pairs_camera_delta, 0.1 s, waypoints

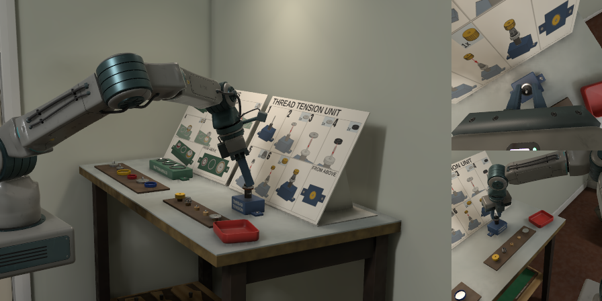R 58 75 1663, 34 92 21, 5 20 -98, 21. Camera 469, 0 -98 -19

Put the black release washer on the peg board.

position x=-3 y=-36 z=-7 grip=-3
